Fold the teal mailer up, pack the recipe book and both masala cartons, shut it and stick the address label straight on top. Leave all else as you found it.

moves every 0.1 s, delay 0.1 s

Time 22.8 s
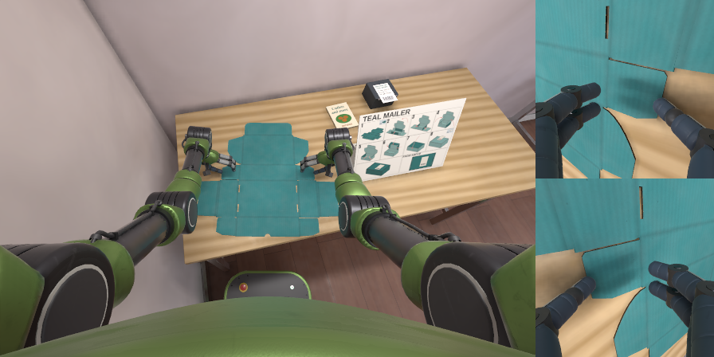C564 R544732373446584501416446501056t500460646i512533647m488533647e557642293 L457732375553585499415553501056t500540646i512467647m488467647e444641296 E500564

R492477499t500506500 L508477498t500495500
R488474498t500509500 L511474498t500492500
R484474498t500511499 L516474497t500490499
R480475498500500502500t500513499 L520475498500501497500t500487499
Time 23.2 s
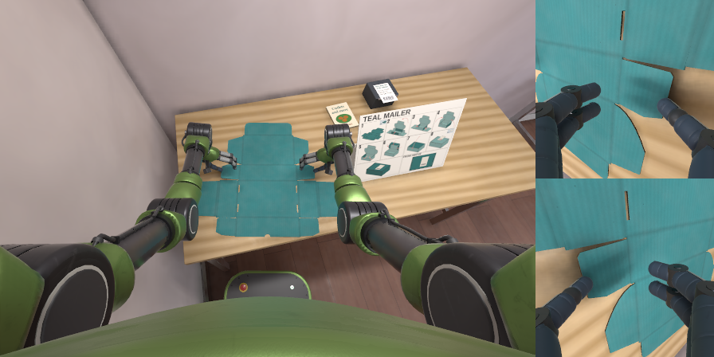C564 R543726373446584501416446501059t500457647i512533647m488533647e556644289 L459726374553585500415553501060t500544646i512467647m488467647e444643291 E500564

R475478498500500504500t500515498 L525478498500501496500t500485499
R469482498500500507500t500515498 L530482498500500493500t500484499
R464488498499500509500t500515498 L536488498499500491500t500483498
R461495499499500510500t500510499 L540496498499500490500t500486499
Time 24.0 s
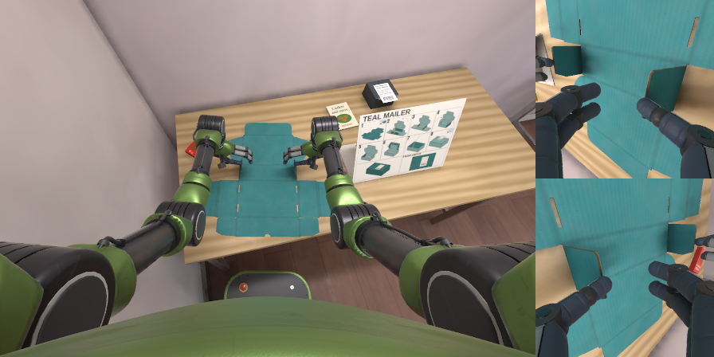C564 R524716373437578501422437501038t500478643i512533647m488533647e552644288 L477716374563578499422563501037t500521643i512467647m488467647e449644290 E500564

R475527498500500508500t500488503 L525527497500500491500t500512502
R482532498500500507500t500487502 L518531498500500492500t500512502
R488529500500500506500t500490501 L512529499t500509501
R493525499t500493500 L507525499500500497500
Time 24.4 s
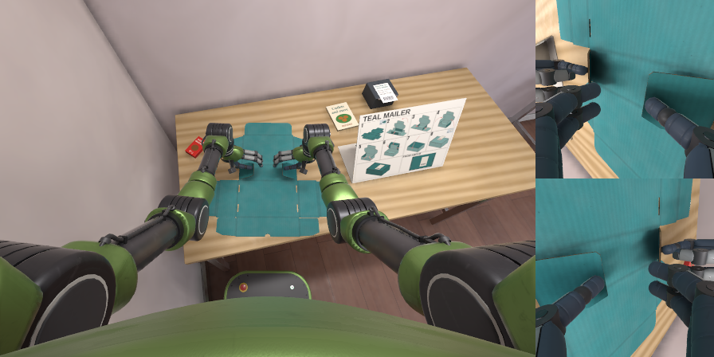C564 R514724373430572501428430501048t500468646i512533647m488533647e550642292 L487724374570571499429570501048t500532645i512467647m488467647e451641294 E500564

R499507498501500500500 L501507498500500500500
R505481497501500497500t500497499 L495481498500500503500
R512465497500500494500 L488465498500500506500t500505501
R521456499500500492500 L479456499501500508500
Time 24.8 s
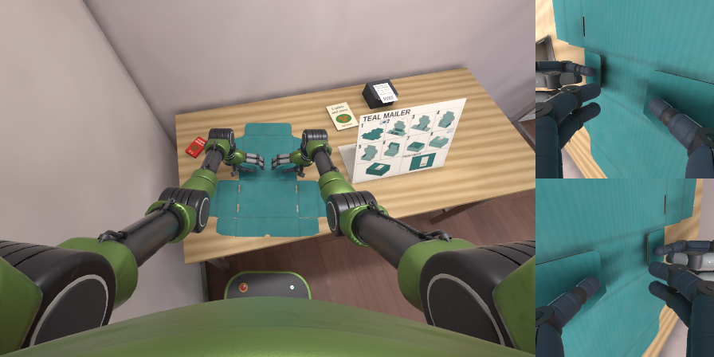C564 R513728373429570501430429501052t500463646i512533647m488533647e550641293 L488728374571570499430571501052t500536646i512467647m488467647e451640296 E500564

R526461491500502493500t500500499 L478464496500500508500t500496500i500505500m500505500
R527468478500505495500t500503500 L484477493500500506500
R524478459499512497500t500504500 L492487491500500504500t500494499
R519487442499521497500 L496493488500500504500t500494500
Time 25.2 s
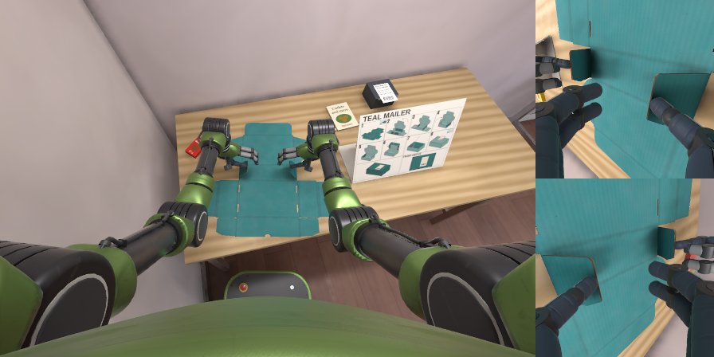C564 R521715371435576503424435502053t500462645i512533647m488533647e552646285 L482716373565576499424565501048t500535646i512470647m488470647e450644289 E500564

R512496430498531497500 L498494487500500504500t500494499i500504499m500504499
R505504425498538497500 L498494485500500504500t500497500i500501500m500501500
R500510424497541497500 L499494485500500504500
R497513424497542497500 L498495486500500504500
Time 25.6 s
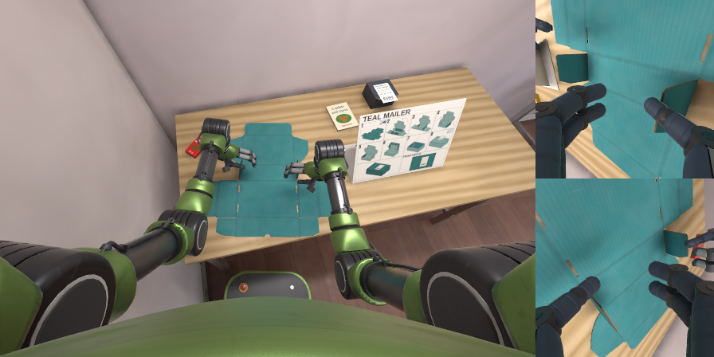C564 R526712351441578521426438526050t500465645i512533647m488533647e554654258 L480714369561579499421561501039t500529645i512473646m488473646e449646284 E500564

R498512438497535498500 L499496489500500504500
R499507461499522499500 L499497493
hold
R500501495500503500500
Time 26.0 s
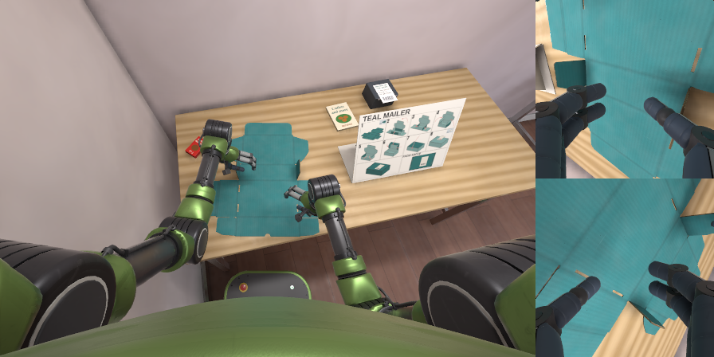C564 R525716331457581540442441556050t500465645i512533647m488533647e558654235 L480713366558582499418558501040t500529646i512472647m488472647e450648282 E500564

hold
R500500499
hold
hold
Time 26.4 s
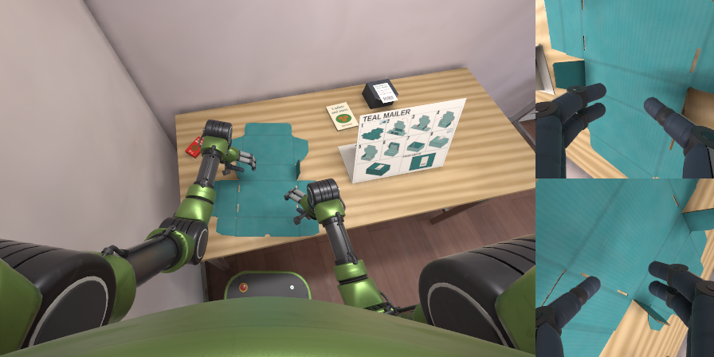C564 R525717330458581541443441557050t500465645i512533647m488533647e558653233 L480713366557582499418557501040t500529646i512472647m488472647e450648281 E500564

L500499498
L500499498
R500499499
hold
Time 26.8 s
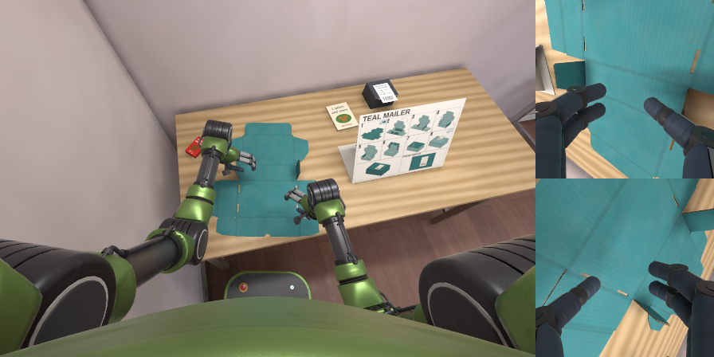C564 R525717330458581541443441557050t500465645i512533647m488533647e558653233 L480713365557582499418557501040t500529646i512472647m488472647e450648281 E500564

hold
hold
R497505475499514499500 L500499494500500502500
R493511453498527498500 L500499489501500504500
R482519439499532498500 L501499486501500506500
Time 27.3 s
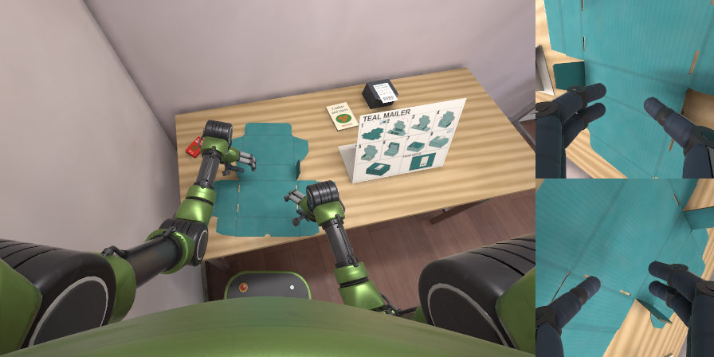C564 R525717326461581543447442562050t500465645i512533647m488533647e559653231 L480713364557582499418557501040t500529646i512472647m488472647e450648280 E500564

R471523442501529499500 L502500485502499507500
R464527455503520501500 L502503488502499508500
R463529470503512502500 L502505490502499508500
R472528484 L503507493502499508500
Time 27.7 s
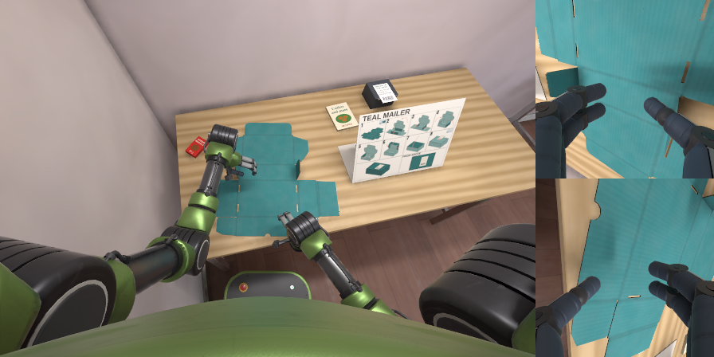C564 R516725310478581554468441574050t500465645i512533647m488533647e570650224 L480713361550587501413550501040t500529646i512472647m488472647e450650276 E500564

R483524493501502501500 L503507493502499508500
R493516497 L504508493502499508500
L504508493502499508500
L504509494502499508500
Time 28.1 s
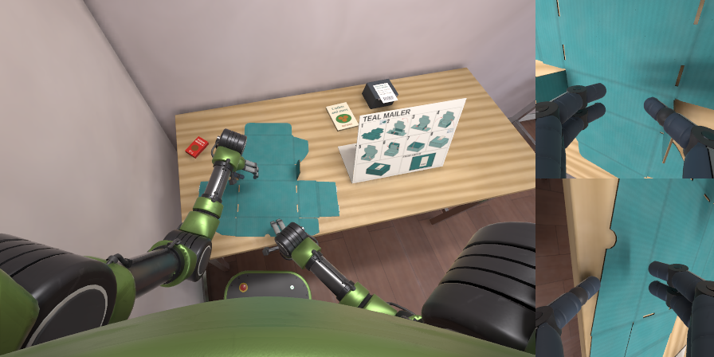C564 R510733306479580556471440575050t500466645i512533647m488533647e573651227 L481716358541591504409541501040t500529646i512472647m488472647e452650273 E500564

L504510495503498508500
L504511496503498508500
Rt500498501 L504510496503499508500
L504510495502499508500
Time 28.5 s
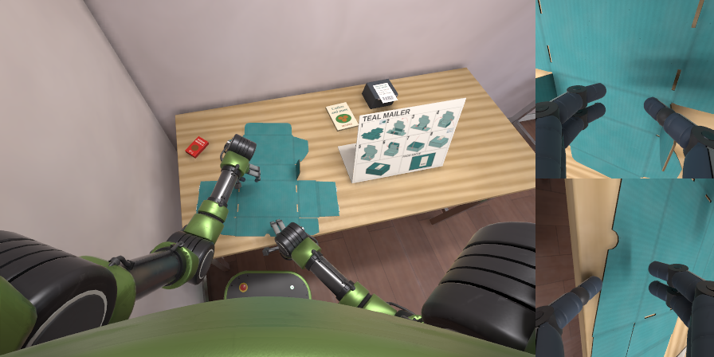C564 R510733306479580556471440575048t500467645i512533647m488533647e572651228 L482720357532594507405532501040t500529646i512472647m488472647e453651272 E500564

L505510495502499508500
Rt500497501 L505510495502499508500
L505510496503499508500
L504510496503498508500
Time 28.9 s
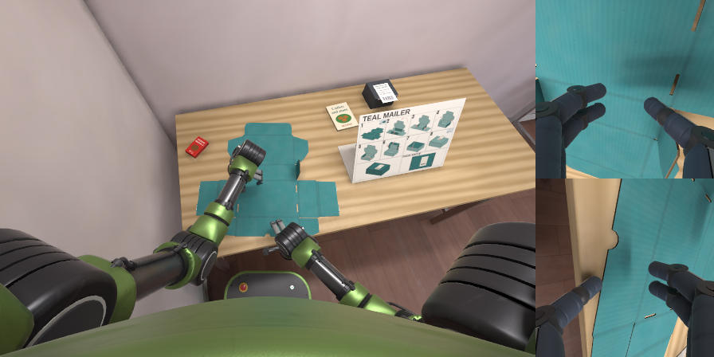C564 R510733306479580556471440575048t500467646i512533647m488533647e572651228 L484723356523597510403523500040t500529646i512472647m488472647e455650272 E500564

L504511495503498507500
Rt500496500 L504512495503499507500
L504512495502499507500
L504512496502499507500
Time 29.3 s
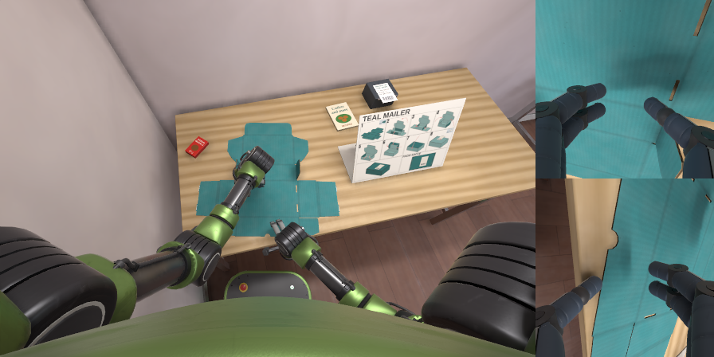C564 R510733306479580556471440575049t500467645i512533647m488533647e572651228 L485727355515598514401515499040t500529646i512472647m488472647e457650272 E500564

L504513497502499507500
Rt500496501 L503513497502499506500
L502513497
Rt500495501 L501513498501499503500
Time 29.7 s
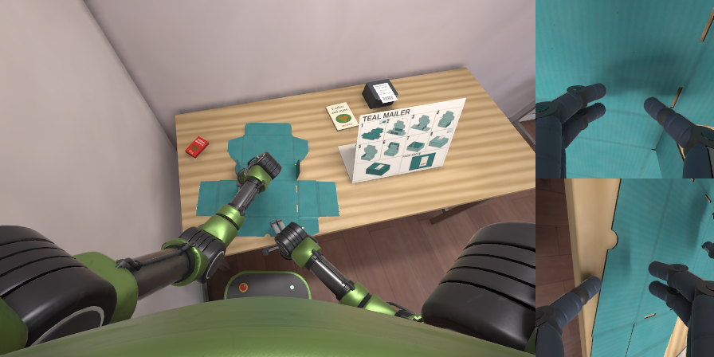C564 R510733306478580556471440575049t500467645i512533647m488533647e572651228 L486732354507599516400507498040t500529646i512472647m488472647e459649273 E500564

L500513499
L500512499
L500511499
L500509499
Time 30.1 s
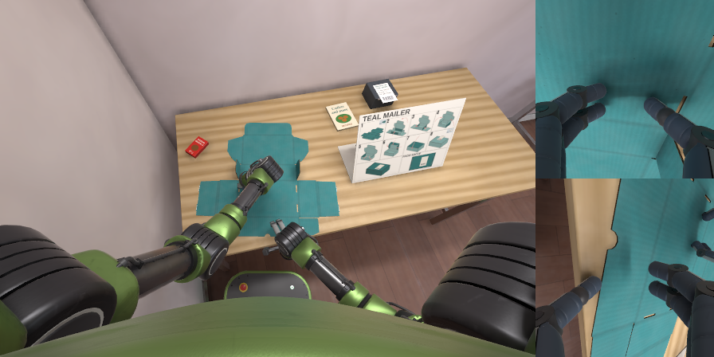C564 R510733306478580556471440575049t500466645i512533647m488533647e572651228 L486736354505599516400505498040t500529646i512472647m488472647e461648275 E500564

L500509499t500503500i500497500m500497500
L500512499t500504501i500496500
L500516499t500505501m500497500
L500516498i500495501
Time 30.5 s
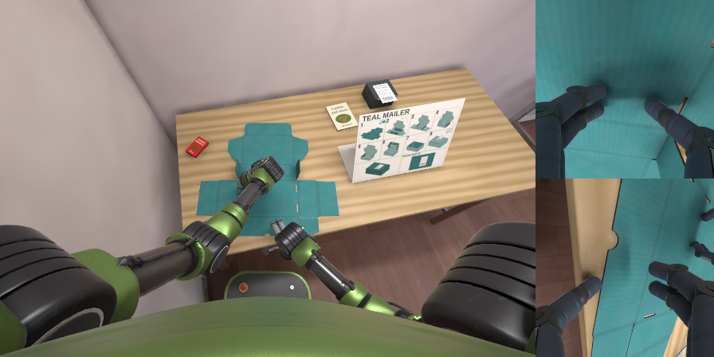C564 R510733307478580556471440574049t500466646i512533647m488533647e572651229 L486737355503599517400504497041t500529644i512472646m488470647e462648278 E500564

Rt500495500 L499516498t500505502i500494501
Lt500505503i500493502
Lt500505503i500492502
Lt500506503i500491503
Rt500495501 Lt500507503i500491503
R500502507 Li500490503
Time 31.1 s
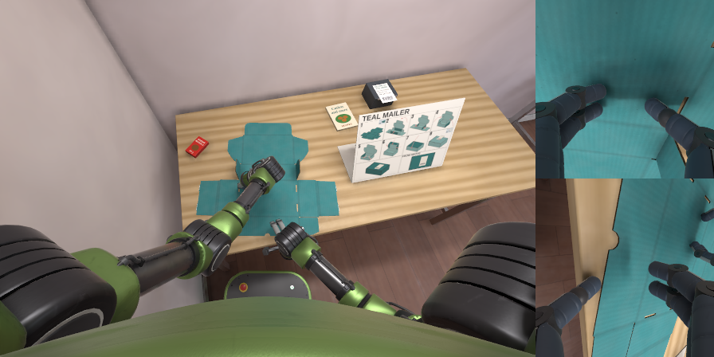C564 R510733307478580556471440574049t500466645i512533647m488533647e572651229 L486737355502599517400503497042t500530644i512473645m488469647e462648279 E500564

R500503517 Lt500508503i500489503
R500504522t500495501 Lt500508504i500488503
R500503519 Li500487503
R500500512t500495501 Lt500509504i500487503
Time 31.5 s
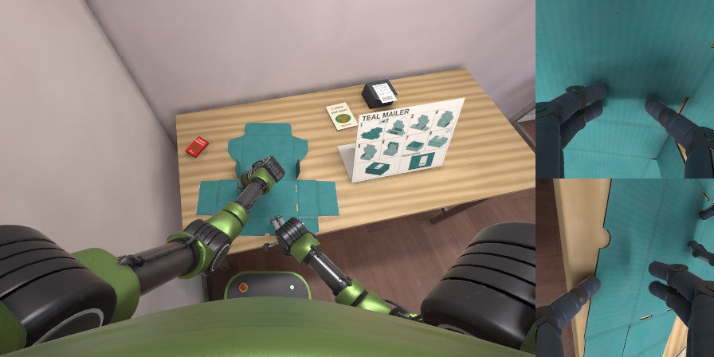C564 R510733311478580555471440575051t500465645i512533647m488533647e570652231 L486736356502598517400503497042t500530645i512472646m488469647e463648279 E500564

R500497510 Li500488503
R500492510t500499501 Lt500510503
R500487509t500501501 Li500489502
R500480510502499500500t500505500 Lt500511502
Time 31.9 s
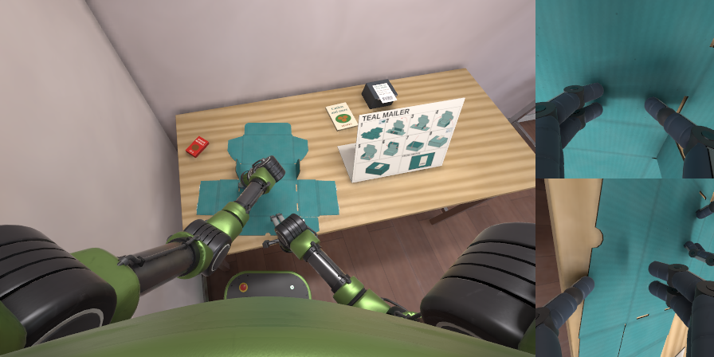C564 R510731313479581555471441575058t500458646i512533647m488533647e569652231 L487736356502599517400503497043t500530646i512470647m488469647e463648279 E500564

R500475512t500508500
R499472516504496501500t500510499 Lt500511502
R499471519507492503500t500508499 Lt500511502i500488502
R500473523509489504500t500503499 Lt500512502
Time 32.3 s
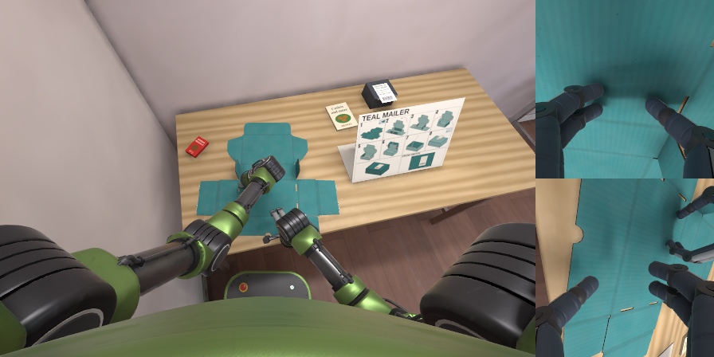C564 R510723316476579557470439573051t500464646i512533647m488533647e568652230 L487736356502599517400503497044t500531646i512470647m488469647e462648279 E500564

R500476527510488505500
R500482532511488505500
R500488536511488506500
R502496538509487505500 Li500488501
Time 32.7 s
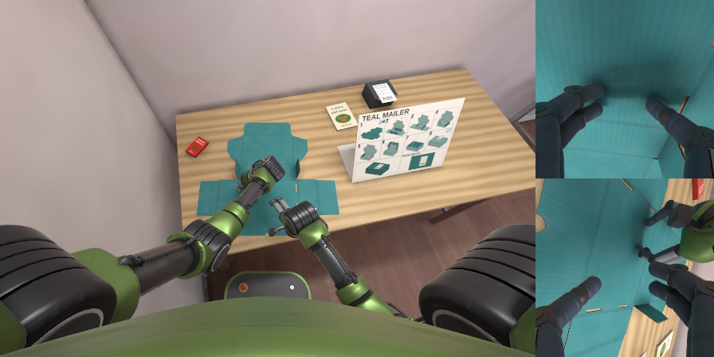C564 R510715325464570561465429561049t500466645i512533647m488533647e567652228 L487736356503599517400503497044t500531646i512470647m488469647e462648279 E500564

R506504539504487503500 Lt500512501
R508510536501488500500 Lt500513501i500488501
R509514532499489499500
R508514523498492498500
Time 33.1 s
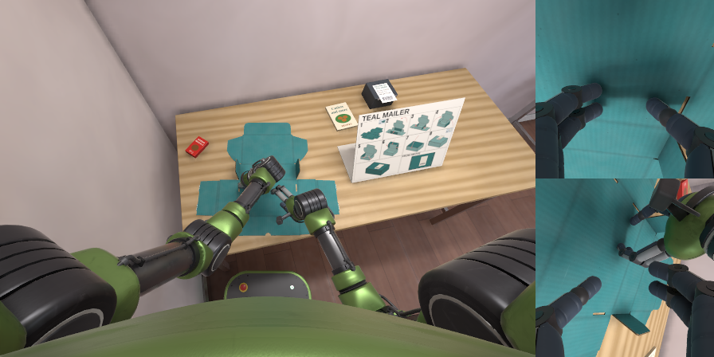C564 R512716336452566559459424551049t500466645i512533647m488533647e561653232 L487736356503599517400503497046t500532645i512468646m488469647e462648279 E500564

R505510515499495499500
R500502501500500499500 Lt500513503
R493492486501506501500 Li500490502
R489486472501511501500
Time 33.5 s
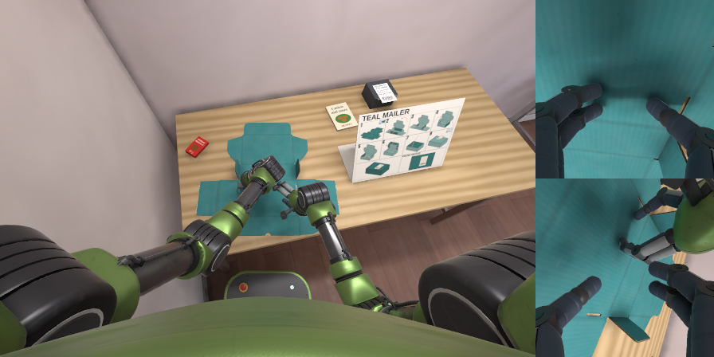C564 R513718340450566556456425549049t500466645i512533647m488533647e558654237 L487736355503599517400503497046t500532645i512468646m488469647e462648278 E500564

R488487463499514499500
R494491459496515497500t500491500i500508500m500508500
R504493457493514496500t500490500i500510500m500510500 Li500490503
R520495457493508496500t500491500 Li500491503
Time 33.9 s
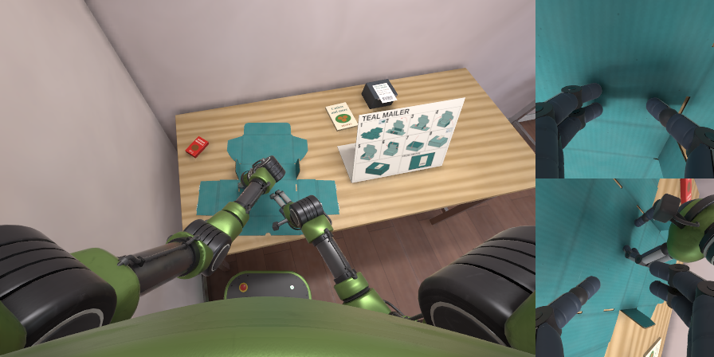C564 R510714328461568562463427557056t500463645i512536647m488536647e564652229 L487736356503599517400503497046t500532645i512468646m488469647e462648279 E500564

R537496459494499497500
R546496465496485498500 Lt500513503
R545495474498471500500
R538494483500460501500 Lt500513503
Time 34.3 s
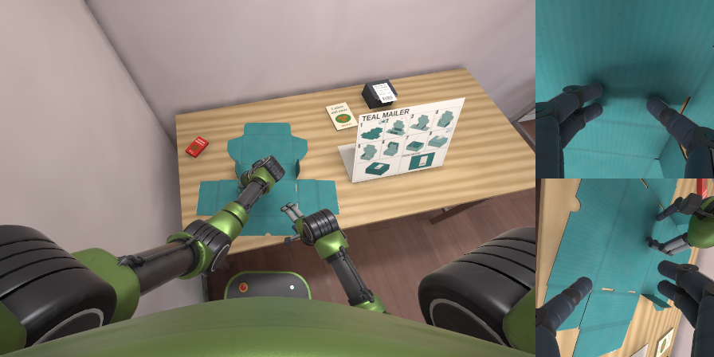C564 R522712314460573556458432560069t500457645i512542647m488542647e568648217 L487736356503599517400504497046t500532645i512469647m488469647e462648279 E500564

R532494490501454502500
R528497495502451502500
R526502499502450502500 Li500491501
R522515504501458502500
